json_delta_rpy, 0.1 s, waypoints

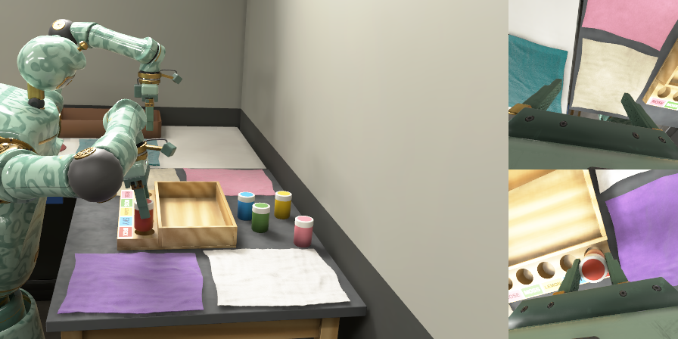R 438 -193 87, 22 -1 -98, -8 -100 -1, 43. L 456 324 170, 0 0 -100, 0 -100 0, 110. Base. Camera 417 -1481 585, 19 94 -29, 98 -18 6

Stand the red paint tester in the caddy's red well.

{"right": {"position": {"x": 1.9, "y": 1.4, "z": -11.5}, "rotation": {"roll": 0.0, "pitch": -0.1, "yaw": -0.4}, "grip": 0.34}, "left": {"position": {"x": 0.3, "y": 0.4, "z": -0.2}}}
